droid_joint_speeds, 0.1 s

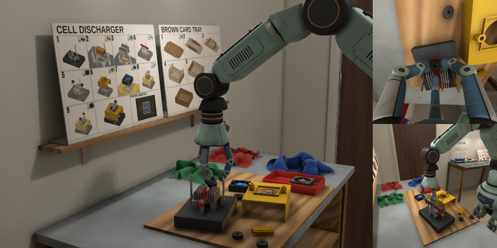R joints 1 34 84 1 54 -155, 550 -9 110, -1 1 -100, -90 44 1, 32, tips 0 -21 147, 23 10 149, -22 14 149. Torso joints 262. Base. Camera -24 1043 495, 52 -83 -20, -85 -53 -1

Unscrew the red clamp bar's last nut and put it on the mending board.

[-0.01, 0.00, 0.00, -0.01, 0.02, 1.81, 0.76, 0.000, 0.000, 0.000, -0.012, 0.000, -0.002, 0.015, -0.009, -0.004, 0.000, 0.000, 0.000, 0.00]
